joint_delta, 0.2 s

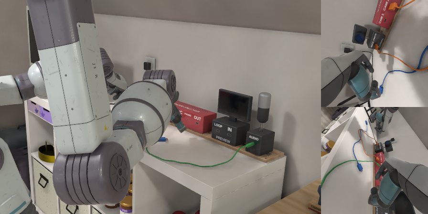R joints 7 17 -20 117 8 -52 -39, 573 -109 75, 52 -27 -81, 57 82 9, 18, tips 24 32 133, 26 85 136, 9 54 93. L joints 15 19 -16 108 -21 -72 0, 624 318 75, 9 63 -77, -99 15 1, 17, tips 24 -32 134, 25 -85 135, 9 -54 93. Torso joints 544. Camera -396 -849 493, 73 63 -28, 66 -75 3

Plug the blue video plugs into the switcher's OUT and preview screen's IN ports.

R501456486492440477518500t500500500i500500500m500500499 L500484542477466480551500t500500500i500500500m500500500
